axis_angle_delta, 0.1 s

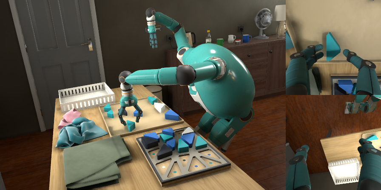R 299 -400 1093, 0 0 -100, 0 100 0, 126, tips 0 -75 146, 12 74 147, -12 74 147. L 578 286 809, 0 0 -100, -100 -7 0, 51, tips 0 34 146, 12 -34 147, -12 -34 147. Base. Camera 658 1480 1361, -12 -94 -33, -98 16 -9

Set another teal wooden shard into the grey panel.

right index: 0.0 0.0 0.0; middle: 0.0 0.0 0.0
left position: 0.0 0.0 -0.8; gripper: 4.6; thumb: 0.0 -0.4 -0.1; index: 0.0 0.4 -0.1; middle: 0.0 0.3 -0.1
base: 0.0 0.0 0.0
